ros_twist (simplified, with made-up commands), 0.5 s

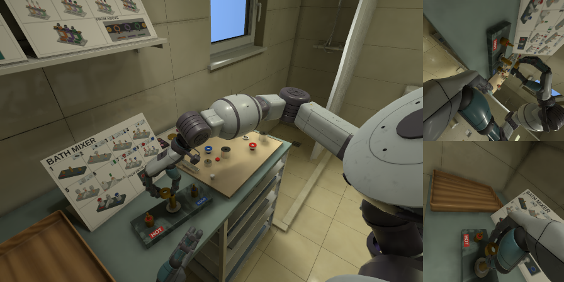R 707 113 952, -1 -1 -100, 68 74 -1, 31, tips 22 31 153, 33 83 154, 9 83 154. L 503 178 972, 7 -85 52, -45 44 78, 119, tips 21 14 152, 30 -130 154, 6 -130 154. Base. Camera 236 388 1504, 56 -61 -56, -75 -67 -1

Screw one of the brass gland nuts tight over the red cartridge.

right_twist: {linear: {x: 0.023, y: 0.128, z: -0.028}, angular: {x: -0.01, y: 0.00, z: 0.02}}
right_gripper: {position: 0.016}
right_thumb: {thumb_x: 0.000, thumb_y: 0.000, thumb_z: 0.000}
right_index: {index_x: 0.000, index_y: 0.000, index_z: 0.000}
right_middle: {middle_x: 0.000, middle_y: 0.000, middle_z: 0.000}
left_twist: {linear: {x: 0.000, y: 0.000, z: 0.000}, angular: {x: 0.00, y: 0.00, z: 0.00}}
left_gripper: {position: 0.119}
left_thumb: {thumb_x: 0.000, thumb_y: 0.000, thumb_z: 0.000}
left_index: {index_x: 0.000, index_y: 0.000, index_z: 0.000}
left_middle: {middle_x: 0.000, middle_y: 0.000, middle_z: 0.000}
cmd_vel: {linear: {x: 0.000, y: 0.000}, angular: {z: 0.000}}
